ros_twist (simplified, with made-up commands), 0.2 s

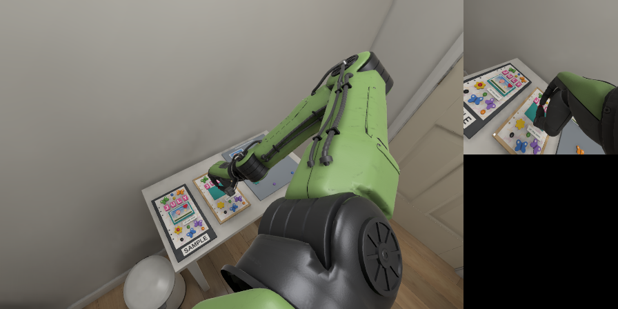R 367 -325 131, 3 5 -100, 100 -7 2, 1, tips 18 34 106, 19 56 108, 7 45 63, -10 43 56. Base. Head -51 48. Camera 99 -62 720, 42 -52 -75, -78 -63 0

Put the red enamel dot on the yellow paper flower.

twist: {linear: {x: 0.000, y: 0.000, z: 0.000}, angular: {x: 0.00, y: 0.00, z: 0.00}}
gripper: {position: 0.000}
thumb: {thumb_x: 0.000, thumb_y: 0.000, thumb_z: 0.000}
index: {index_x: 0.000, index_y: 0.000, index_z: 0.000}
middle: {middle_x: 0.000, middle_y: 0.000, middle_z: 0.011}
ring: {ring_x: 0.000, ring_y: -0.005, ring_z: 0.008}
cmd_vel: {linear: {x: 0.000, y: 0.000}, angular: {z: 0.00}}
head: {pan: 0.00, tilt: 0.00}
